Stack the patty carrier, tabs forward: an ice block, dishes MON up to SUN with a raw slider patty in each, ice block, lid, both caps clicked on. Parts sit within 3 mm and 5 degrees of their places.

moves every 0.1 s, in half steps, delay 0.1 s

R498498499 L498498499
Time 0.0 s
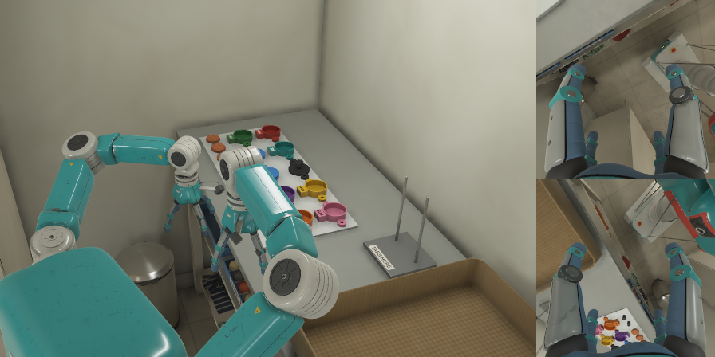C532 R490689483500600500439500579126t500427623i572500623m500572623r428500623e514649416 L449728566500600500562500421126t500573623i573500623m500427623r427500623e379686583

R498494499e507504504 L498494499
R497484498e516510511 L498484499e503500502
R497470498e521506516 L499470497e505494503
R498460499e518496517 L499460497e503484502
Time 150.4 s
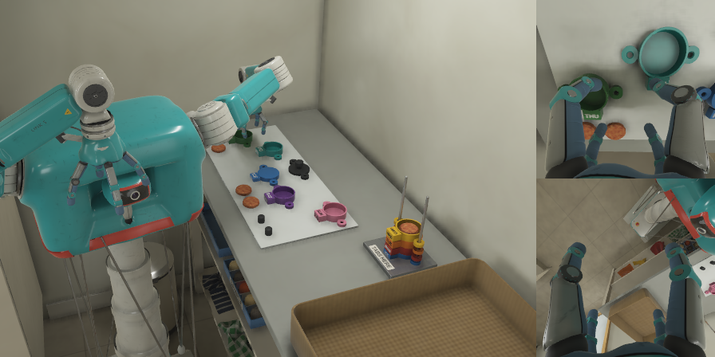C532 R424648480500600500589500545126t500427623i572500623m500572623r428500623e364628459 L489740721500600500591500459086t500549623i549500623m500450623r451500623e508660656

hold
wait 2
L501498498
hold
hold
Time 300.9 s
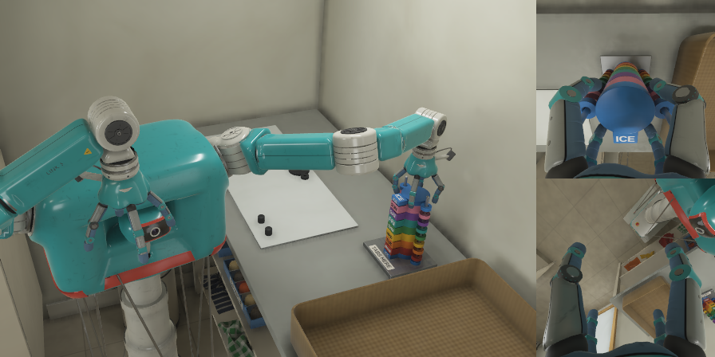C532 R441648446500600500589500545126t500427623i572500623m500572623r428500623e381629426 L602708565500600500590500457086t500550623i549500623m500450623r451500623e549646517

L498444503t500495500i495500500m500504500r505500500e493470505
L489424515t500487500i487500500m500512500r513500500e490458510
L481418530m500512500e491458516
L463444557t500488500i488500500m500512500r512500500e497468521
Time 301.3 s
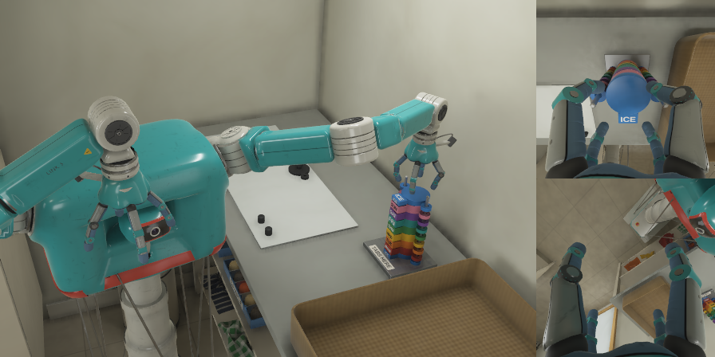C532 R441648446500600500589500545126t500427623i572500623m500572623r428500623e381629426 L600694568500600500590500456067t500540623i540500623m500459623r460500623e547639519

L450478582t500489500i489500500m500512500r511500500e505478528
L444498592t500497499i495500499m500505499r505500499e510484535
L443502594t500491497i485500496m500515496r515500496e513486542
L442506591t500499500i498500500m500502500r501500500e514488545
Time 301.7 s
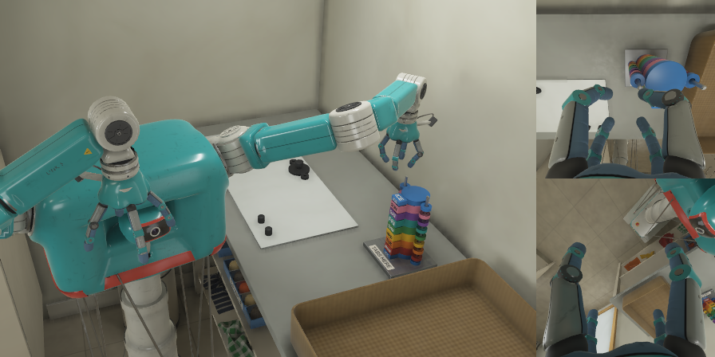C532 R441648447500600500589500545126t500427623i572500623m500572623r428500623e381629426 L589692587500600500590500457047t500530622i529500622m500470622r471500622e549634526

L442514591t500492499i490500498m500511498r510500498e517492551
L445522591500498500500t500501502i503500502m500498502r497500502e519498556
L446528589t500497500i494500499m500506499r506500499e519502561
L447536587t500503502i505500502m500495502r495500502e517504564
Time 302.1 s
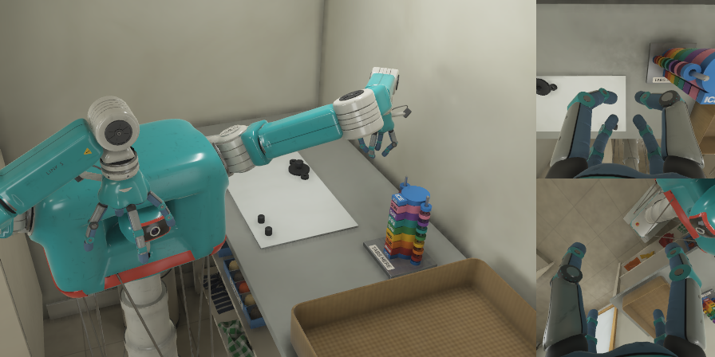C532 R441648447500600500589500545126t500427623i572500623m500572623r428500623e381629426 L578696603500600500590500457038t500527622i525500622m500475622r475500622e552633535

L448540585t500502501i504500501m500496501
L449544584
L449544584
L449544584
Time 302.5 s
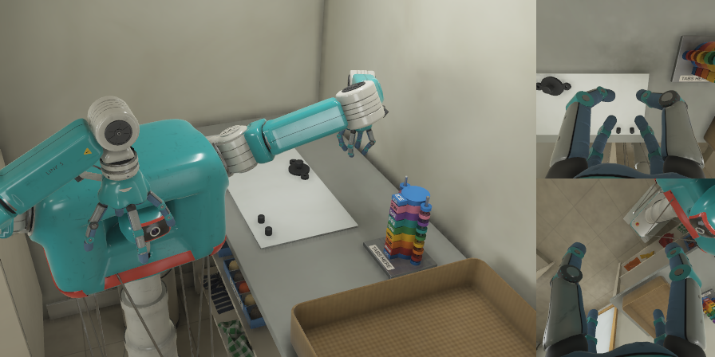C532 R441648447500600501589500545126t500427623i572500623m500572623r428500623e381629426 L567705622500600499590500457043t500528623i528500623m500472623r472500623e556635550

L448544585501498498500
L448544585
L449544584
L447546583
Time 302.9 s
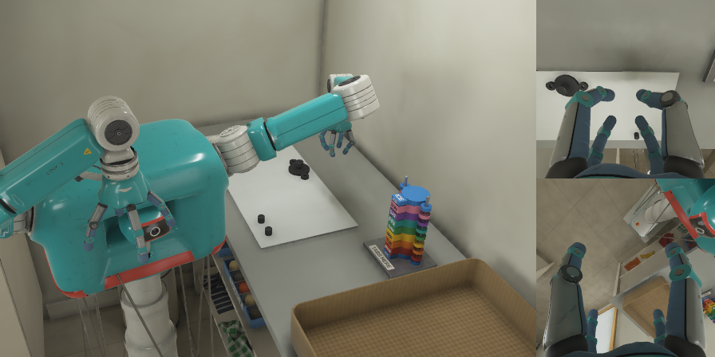C532 R441648447500600501589500545126t500427623i572500623m500572623r428500623e381629426 L554717642500600500591500458043t500528623i528500623m500472623r471500623e556640574

L447546583
L449544584
L450544582502498501500
L450544582
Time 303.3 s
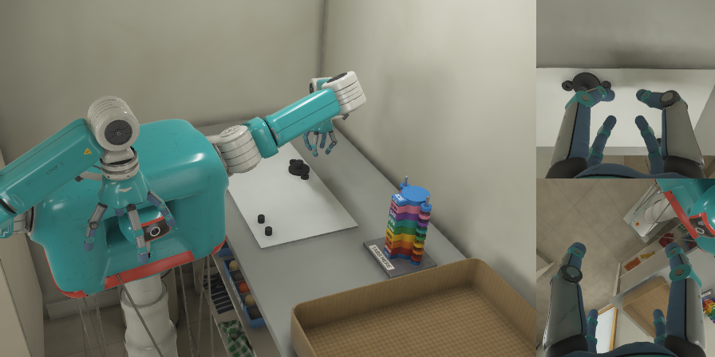C532 R441648447500600501589500545126t500427623i572500623m500572623r428500623e381629426 L543727660500600500591500459043t500528623i528500623m500472623r471500623e550646593

L450544582
L452540574500500500500
L460534563
L474522543
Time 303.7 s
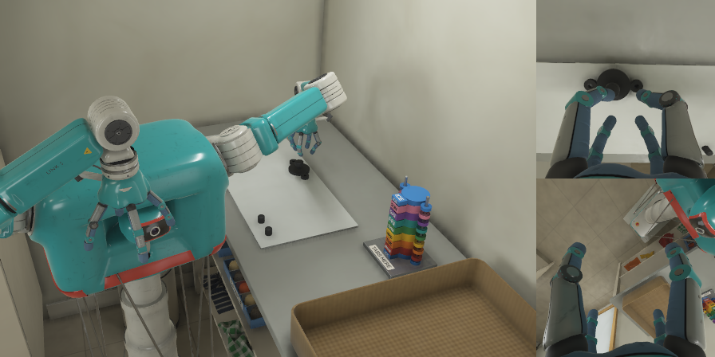C532 R441648447500600500589500545126t500427623i572500623m500572623r428500623e381629426 L533736676500600500591500459043t500528623i529500623m500472623r471500623e539654610

L486510522
L495502509
L498500503
hold
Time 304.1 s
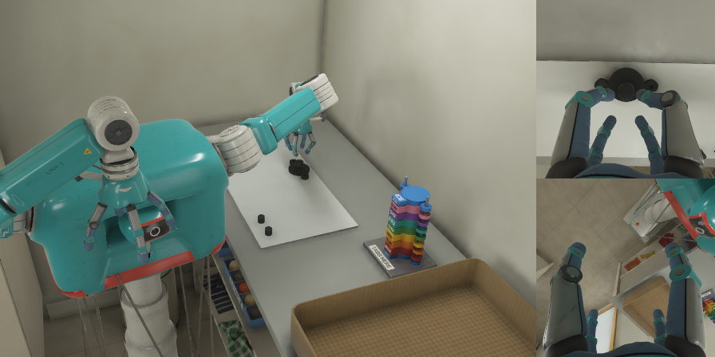C532 R441648447500600500589500545126t500427623i572500623m500572623r428500623e381629426 L531738679500600500591500459043t500528623i529500623m500472623r471500623e537656613

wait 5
L500498500
hold
hold
L503520499500502500500
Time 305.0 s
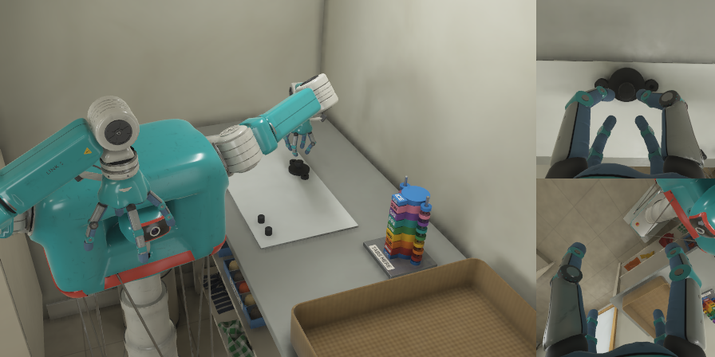C532 R441648447500600500589500545126t500427623i572500623m500572623r428500623e381629426 L531738679500600500591500459043t500528623i529500623m500472623r471500623e537656613

L504540497500504500500
L503550499
L502550501
L500536500
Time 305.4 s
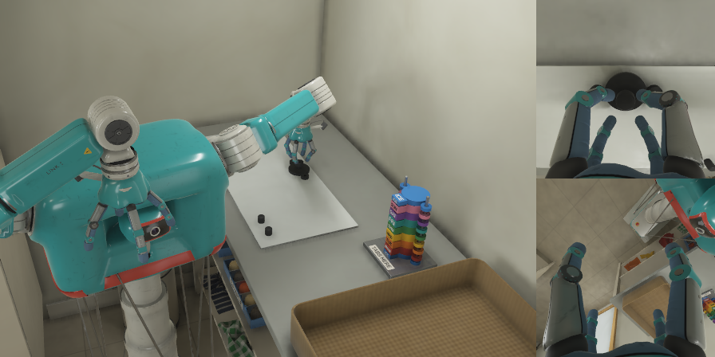C532 R441648447500600500589500545126t500427623i572500623m500572623r428500623e381629426 L532748679500600500591500457043t500528623i529500623m500472623r471500623e535660615

L500520500
hold
L500500500
Lt500495500i496500500m500504500r504500500
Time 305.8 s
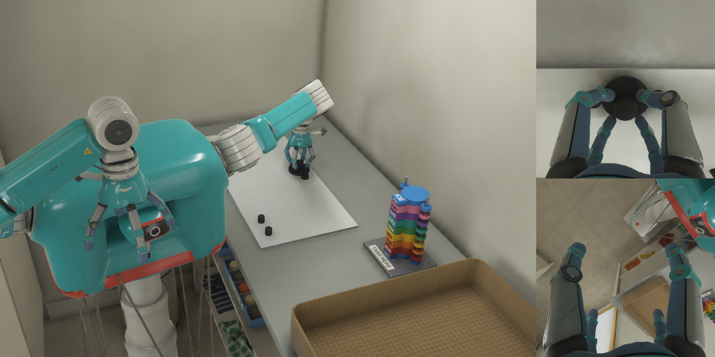C532 R441648447500600500589500545126t500427623i572500623m500572623r428500623e381629426 L532751679500600500590500457043t500528623i529500623m500472623r471500623e534662616

Lt500488500i489500500m500512500r512500500
Lt500487500i488500500m500512500r512500500
Lt500494500i489500500m500511500r511500500
Lt500500499i497500500m500501500
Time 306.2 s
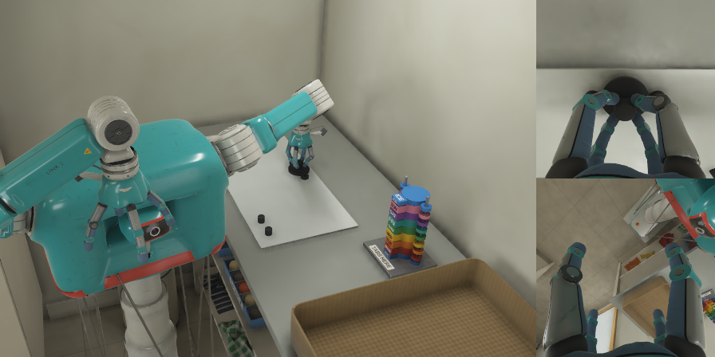C532 R441648447500600500589500545126t500427623i572500623m500572623r428500623e381629426 L532751679500600500590500457026t500519624i520500624m500480624r481500624e535662615

Lt500493497i492500496m500509496r508500496
Lt500484492i481500489m500521488r519500488
Lt500478487i471500481m500530480r529500480
Lt500477486i469500479m500532478r530500479
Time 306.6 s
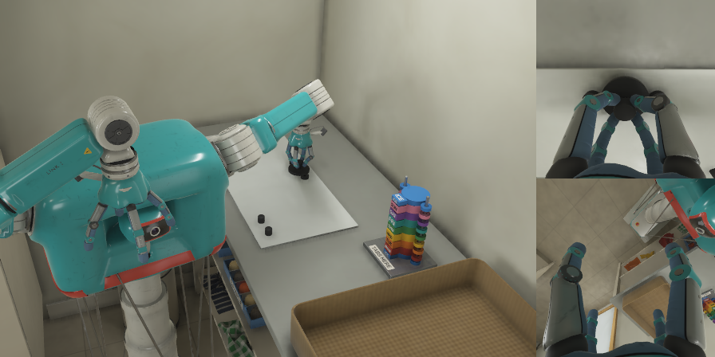C532 R441648447500600500589500545126t500427623i572500623m500572623r428500623e381629426 L532751679500600500590500457023t500517623i519500623m500481623r482500623e535662615

hold
Li470500480m500531479
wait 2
L500474500
L501446498
L507424483
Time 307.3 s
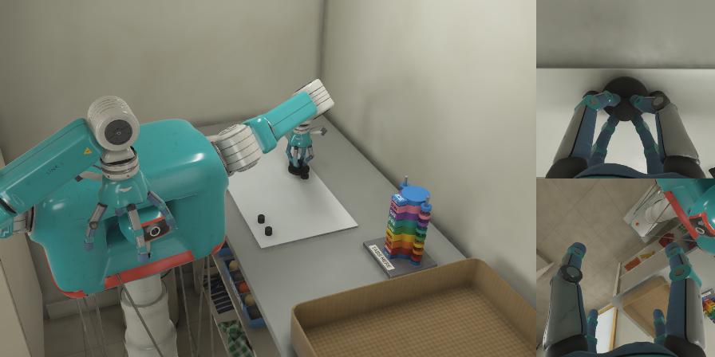C532 R441648447500600500589500545126t500427623i572500623m500572623r428500623e381629426 L532750679500600500591500457022t500517623i518500623m500481623r483500623e535661615

L517414466
L529422443
L537438425
L541448418
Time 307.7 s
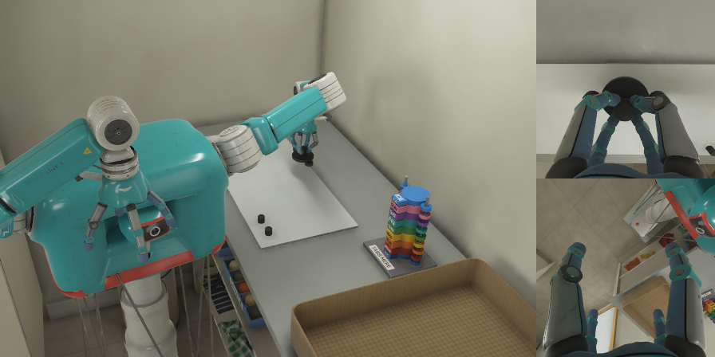C532 R441648447500600500589500545126t500427623i572500623m500572623r428500623e381629426 L536733672500600500590500457022t500517623i518500623m500481623r483500623e543651605

L542450416
L542450416
L542450416
L542450416
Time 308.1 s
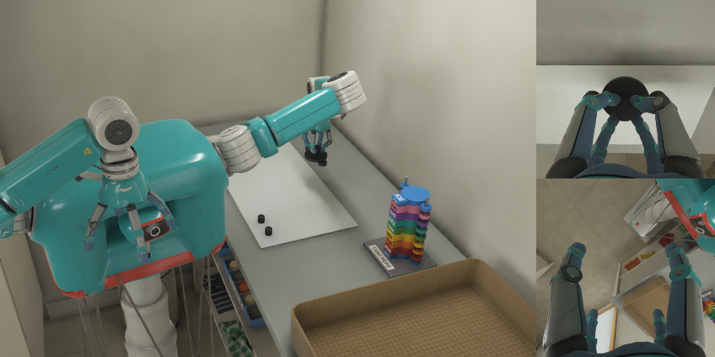C532 R441648447500600500589500545126t500427623i572500623m500572623r428500623e381629426 L545722653500600501590500457022t500517623i518500623m500481623r483500623e553643586

L541450418
L541450418
L541450418498502499500
L542450416
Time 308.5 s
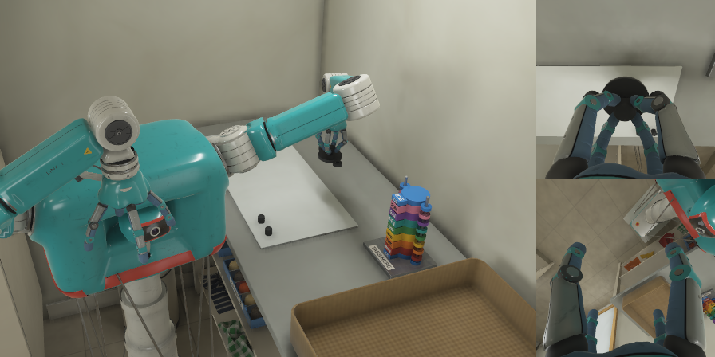C532 R441648447500600500589500545126t500427623i572500623m500572623r428500623e381629426 L554712635500600501590500457022t500517623i518500623m500481623r483500623e556637565

L542450416
L541448418
L541450418
L542452416
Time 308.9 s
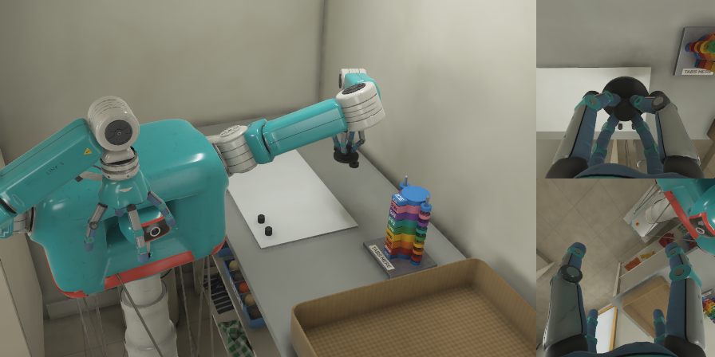C532 R441648447500600500589500545126t500427623i572500623m500572623r428500623e381629426 L565700614500600500590500456022t500517623i518500623m500481623r483500623e554634541

L542454416
L545458415
L544464412499500502500
L545472411e472502439
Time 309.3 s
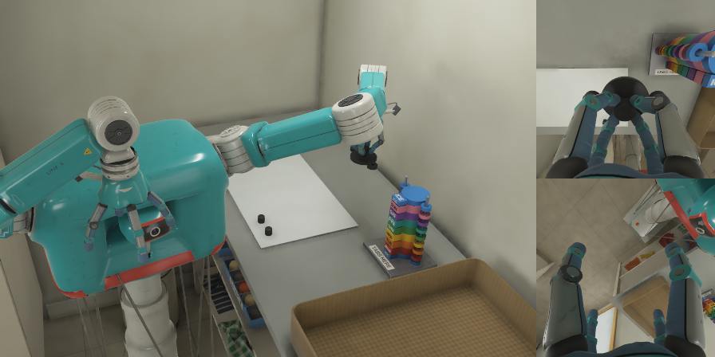C532 R441648446500600500589500545126t500427623i572500623m500572623r428500623e381629426 L573692598500600500590500457022t500517623i518500623m500481623r483500623e550634529

L546480409e473504446
L546486409e475510450
L545492411e478514453
L541496418e480514462
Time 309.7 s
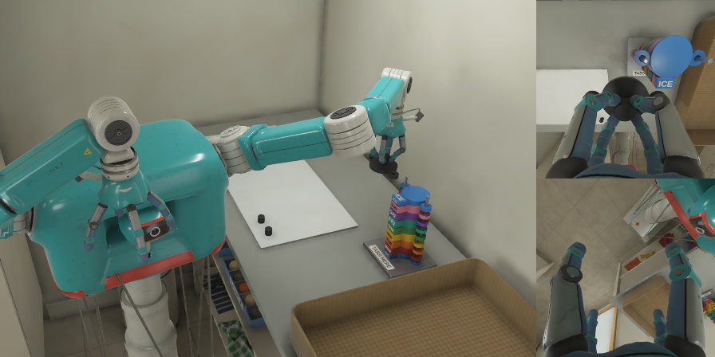C532 R441648446500600500589500545126t500427623i572500623m500572623r428500623e381629426 L585687575500600500590500457022t500517623i518500623m500481623r483500623e544636514

L536498431e485510473
L523498455e491508483
L513498477
L504498493
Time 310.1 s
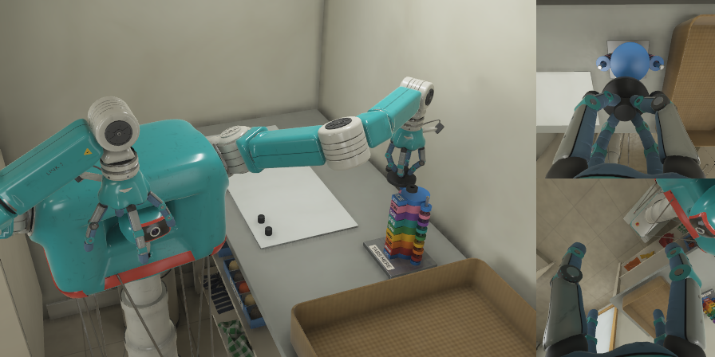C532 R441648446500600501589500545126t500427623i572500623m500572623r428500623e381629426 L591687563500600500590500457022t500517623i518500623m500481623r483500623e541638510

L501496498
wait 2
Lt500478488m501532479r529500481
Lt500478487i469500479m501532479
Lm501531479
L499498502m501531479
Lm501532478
L498498503m501532478
Lm501531479
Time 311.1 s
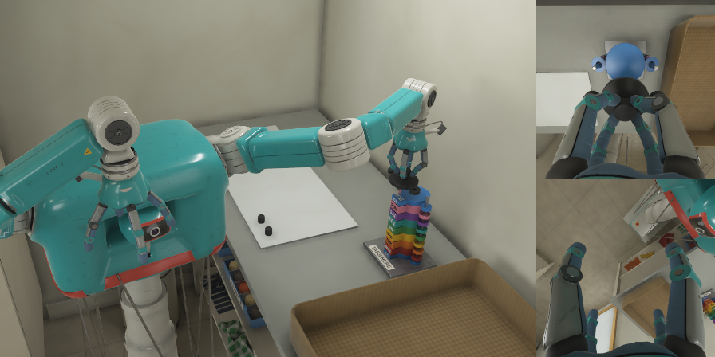C532 R441648446500600500589500545126t500427623i572500623m500572623r428500623e381629426 L592687561500600500590500456022t500517623i518500623m500481623r483500623e541638510

Lm501531479
Lm501532479
Lm501532479
L512500507m501532479
L534506512m501532479
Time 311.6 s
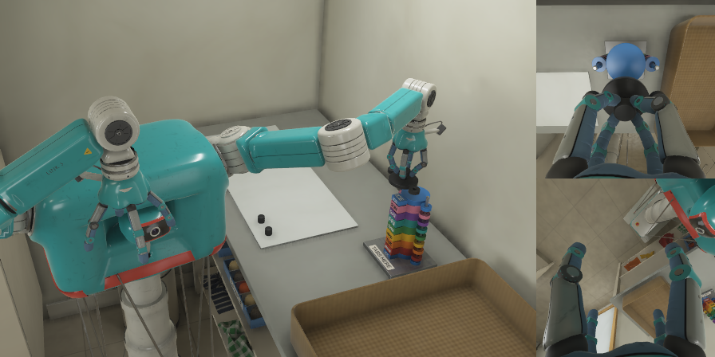C532 R441648446500600501589500545126t500427623i572500623m500572623r428500623e381629426 L593687562500600500590500456022t500517623i518500623m500481623r483500623e542639510

L548514517m502532479
L545516518m502532479
L532518513m502532479
L515520506m502532479
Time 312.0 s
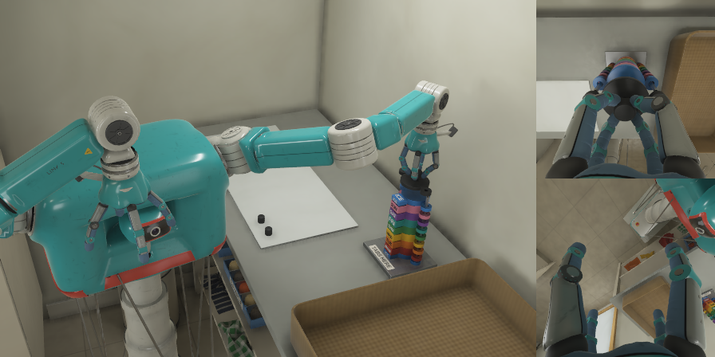C532 R441648447500600500589500545126t500427623i572500623m500572623r428500623e381629426 L602691565499600500590500457022t500517623i518500623m500481623r483500623e548642517

L503522504m502532479
L499528502m502532479e500508496
L497528501m502532478
L497522501m502532478
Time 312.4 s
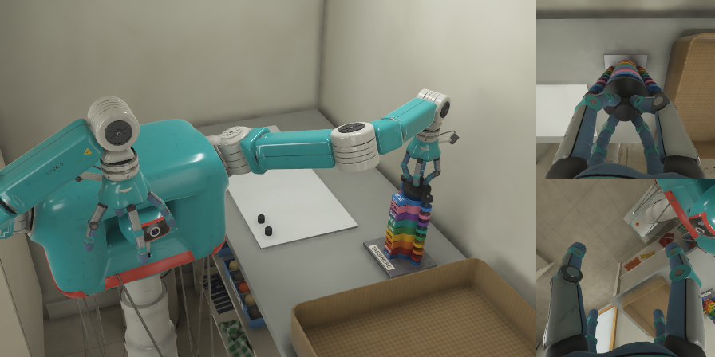C532 R441648446500600501589500545126t500427623i572500623m500572623r428500623e381629426 L602697565500600500590500457022t500517623i518500623m500481623r483500623e549644517

L499512502t500489494i483500491m501518491r516500492
Lt500499500i499500500m500501500r501500500
Lt500501500i501500500m500499500r499500500
Lt500502500i502500500m500498500r498500500
Lt500503500i503500500m500497500r497500500
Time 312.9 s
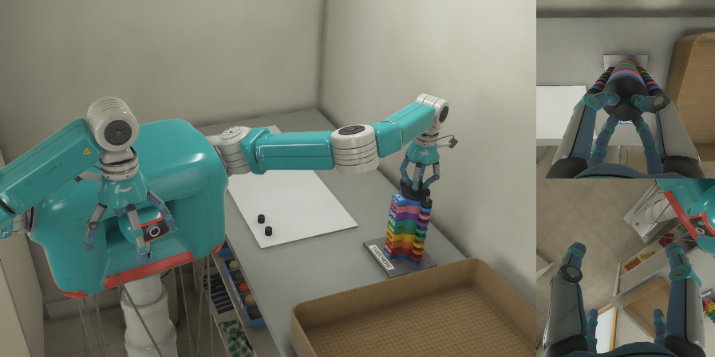C532 R441648446500600500589500545126t500427623i572500623m500572623r428500623e381629426 L602699565500600500590500456026t500519623i520500623m500479624r481500623e549645516

Lt500508500i508500500m500493500r492500500
Lt500509500i509500500m500492500r491500500
Li506500500m500494500r494500500
Li502500500m500498500
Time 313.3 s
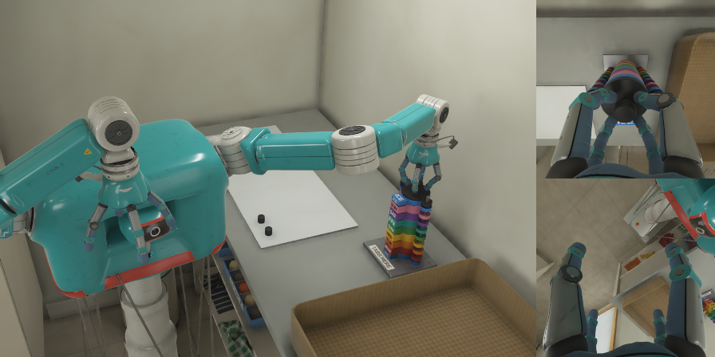C532 R441648446500600500589500545126t500427623i572500623m500572623r428500623e381629426 L602699565500600500590500457041t500527623i528500623m500472624r473500623e549645516

hold
hold
hold
L495472504
L491450511t500496500i496500500m500504500r504500500
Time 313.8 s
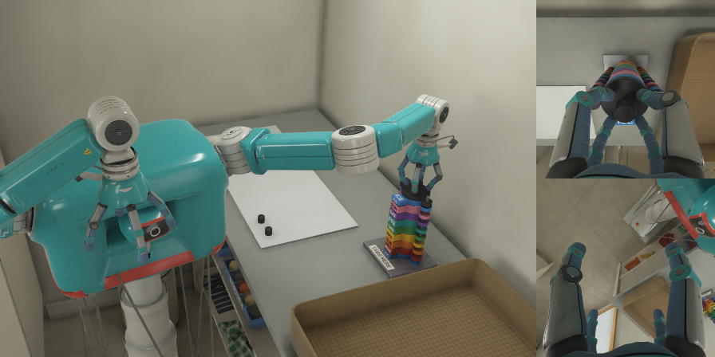C532 R441648446500600500589500545126t500427623i572500623m500572623r428500623e381629426 L602697565500600500590500457044t500529623i529500623m500471624r472500623e549644516

L472452537t500494498i492500497m500509497r509500497
L451466564t500497500i497500500m500503500r503500500e499472518
L438482578t500494498i491500497m500510497r509500497e500474521
L432494581t500501501i502500501m500499501r499500501e503480523
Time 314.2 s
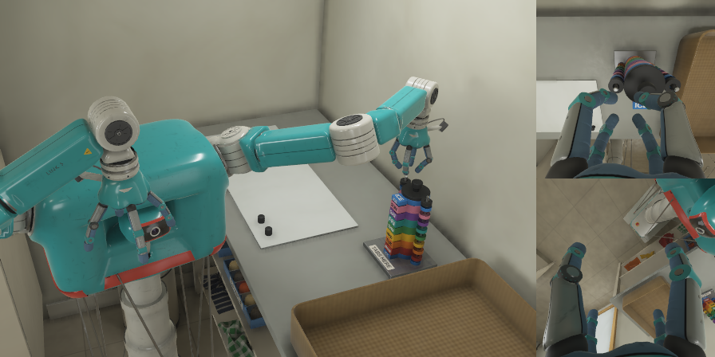C532 R441648447500600500589500545126t500427623i572500623m500572623r428500623e381629426 L593690577500600500590500457032t500524622i523500622m500478622r478500622e548639520

L427498581500498500500t500501501i502500501m500497501r497500501e506484526
L423498576e507484529
L421498573e507486529
L417500571m500499500e508486532
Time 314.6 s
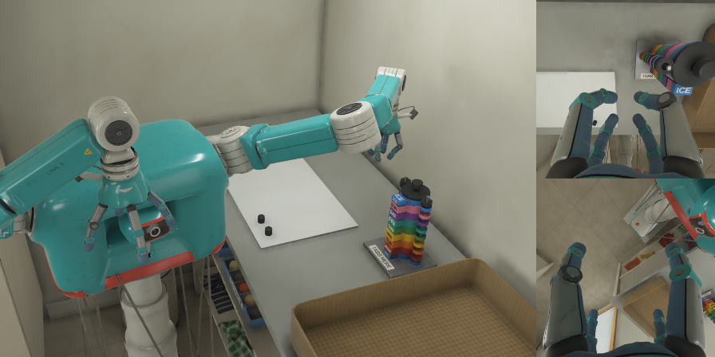C532 R441648446500600500589500545126t500427623i572500623m500572623r428500623e381629426 L577690593500600500590500457035t500525623i524500623m500476623r476500623e550635526

L418514564e510490535
L420532558e512496536
L422546550e513500539
L422552546
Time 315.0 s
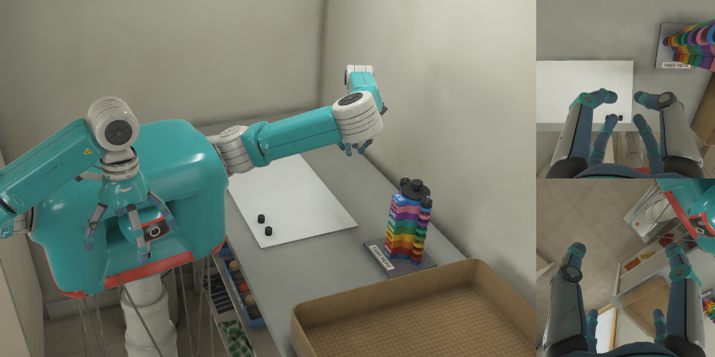C532 R441648447500600500589500545126t500427623i572500623m500572623r428500623e381629426 L559697606500600500590500457036t500525623i524500623m500475623r475500623e552634534

L421554543
L420556540501498498500
L418556537
L415556533
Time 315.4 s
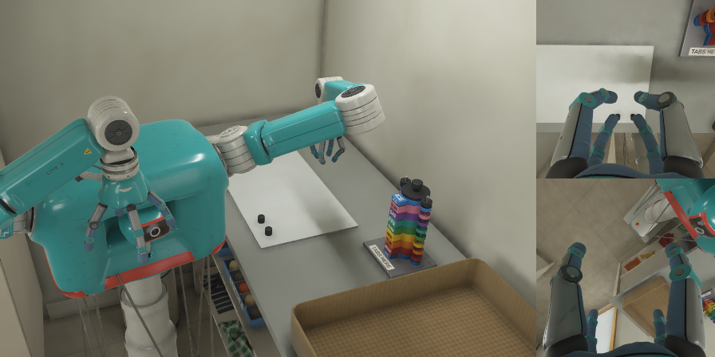C532 R441648447500600500589500545126t500427623i572500623m500572623r428500623e381629426 L542709614501600500591499458036t500525623i524500623m500475623r475500623e555634547

L414556530
L415556526
L414554523
L411554519
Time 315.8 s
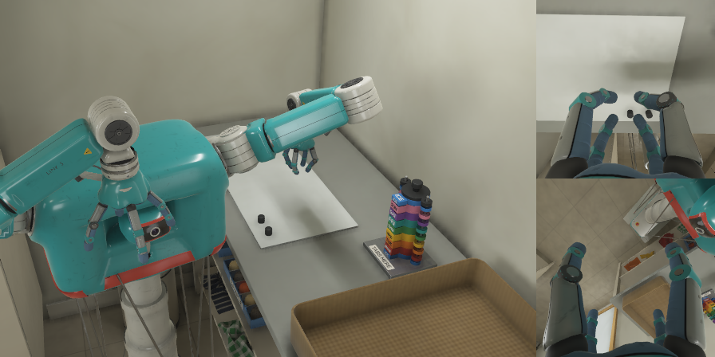C532 R441648447500600501589500545126t500427623i572500623m500572623r428500623e381629426 L525720619500600500591499458036t500525623i524500623m500475623r475500623e556636559

L411554517
L410554514502498501500
L409552511
L411550508
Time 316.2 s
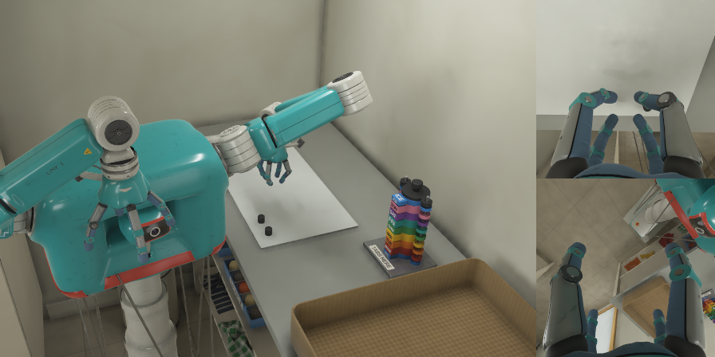C532 R441648447500600501589500545126t500427623i572500623m500572623r428500623e381629426 L503734622500600500591500459036t500525623i524500623m500475623r475500623e553643585

L418546503
L431538500
L453524501
L477512501
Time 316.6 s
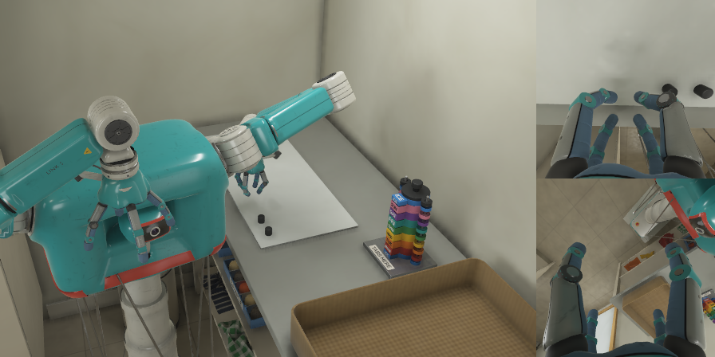C532 R441648447500600500589500545126t500427623i572500623m500572623r428500623e381629426 L488743623500600500591500459036t500525623i524500623m500475623r475500623e546650601

L491504500
L496500500
hold
hold
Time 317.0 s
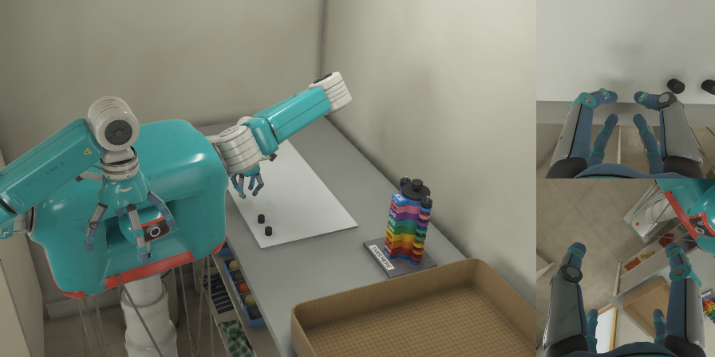C532 R441648447500600500589500545126t500427623i572500623m500572623r428500623e381629426 L487744623500600500591500459036t500525623i524500623m500475623r475500623e545651603

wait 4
L502498501
hold
hold
hold
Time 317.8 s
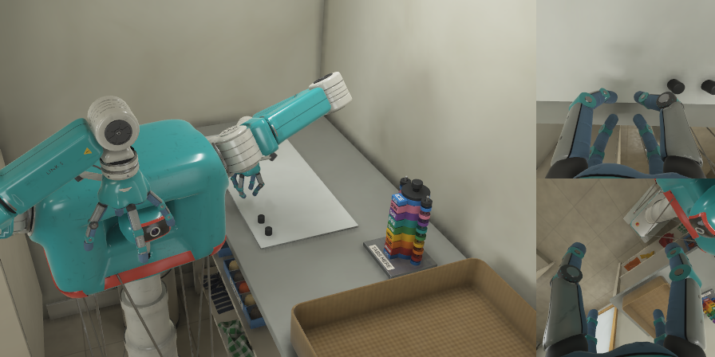C532 R441648447500600500589500545126t500427623i572500623m500572623r428500623e381629426 L487744623500600500591500459036t500525623i524500623m500475623r475500623e545651603

B504500499
B515500499
L499498497 B530500499
B542500499
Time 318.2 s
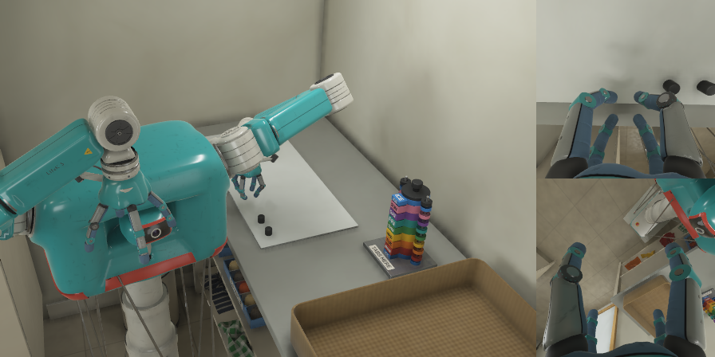C532 R442648444501600500589500545126t500427623i572500623m500572623r428500623e383629424 L489744620500600500591500459036t500525623i524500623m500475623r475500623e546651600

B550500499
B554500499
B552500499
B544500499
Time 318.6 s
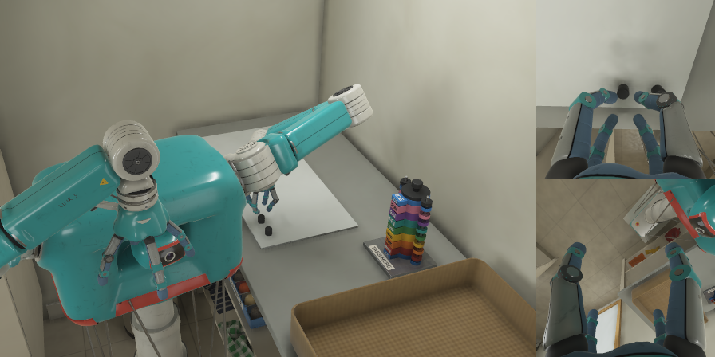C532 R455648421500600501589500545126t500427623i572500623m500572623r428500623e395629401 L500744597500600500591500459036t500525623i524500623m500475623r475500623e558651577

B531500499
B516500499
hold
hold
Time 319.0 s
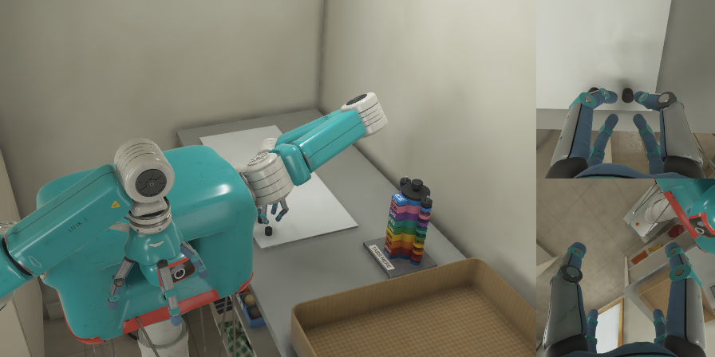C532 R458648413500600501589500545126t500427623i572500623m500572623r428500623e398629393 L504744589500600500591500459036t500525623i524500623m500475623r475500623e562651570

hold
hold
hold
hold
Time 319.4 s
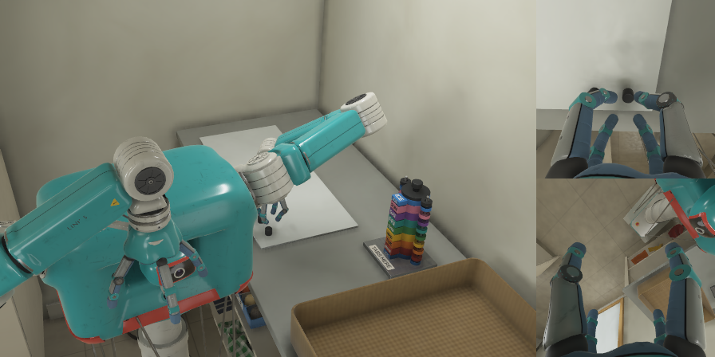C532 R458648413500600501589500545126t500427623i572500623m500572623r428500623e398629393 L504744589500600500591500459036t500525623i524500623m500475623r475500623e562651569

hold
hold
hold
hold
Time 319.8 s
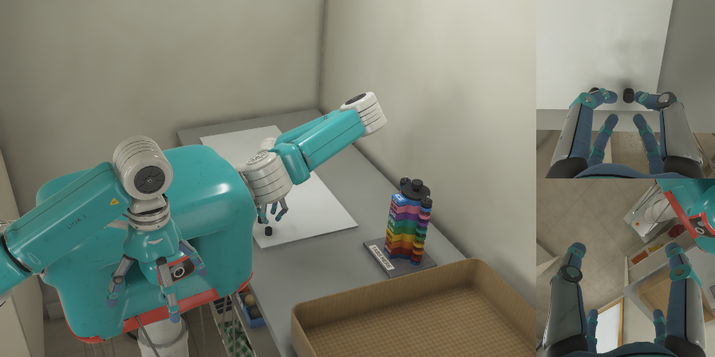C532 R458648413500600500589500545126t500427623i572500623m500572623r428500623e398629393 L504744589500600500591500459036t500525623i524500623m500475623r475500623e562651570

hold
L496516495
L492536489
L494546490
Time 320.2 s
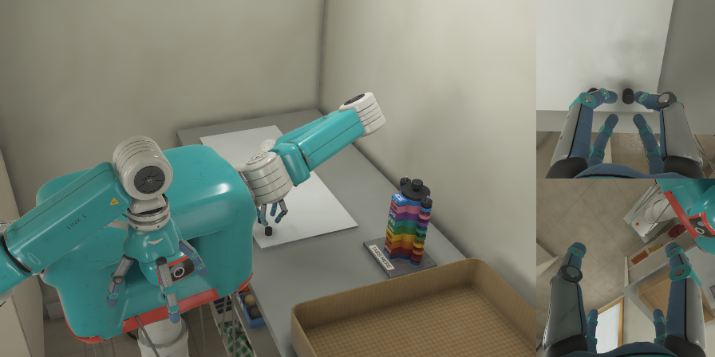C532 R458648413500600500589500545126t500427623i572500623m500572623r428500623e398629393 L504748588500600500591500459036t500525623i524500623m500475623r475500623e561653572

L496546495500498500500
L498534499
L498518499
L500506500
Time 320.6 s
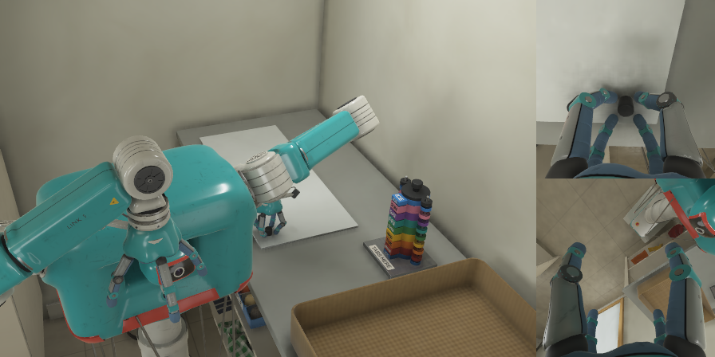C532 R458648414500600500589500545126t500427623i572500623m500572623r428500623e398629393 L503755587500600500592500460036t500525623i524500623m500475623r475500623e558656575

hold
hold
Lt500495500i496500500m500504500r504500500
Lm500505500r505500500
